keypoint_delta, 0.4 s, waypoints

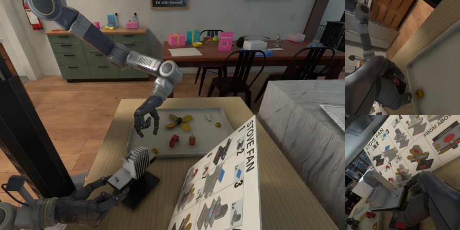R -151 413 284, 57 18 80, 82 1 -58, 29, tips 14 18 124, 14 78 125, 6 45 63, -10 43 56, -22 41 51. L -93 418 503, 13 90 -42, 95 1 30, 20, tips 15 -22 124, 16 -71 125, 6 -44 74, -10 -41 66, -21 -39 60. Base. Camera 497, 0 56 83, 100 1 0

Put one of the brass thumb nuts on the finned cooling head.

R500500499512501492486501510t501534490i505465490m500500500r500500500l501499500 L519541489502498493492498495t500500500i500500500m500500501r499500500l500501500
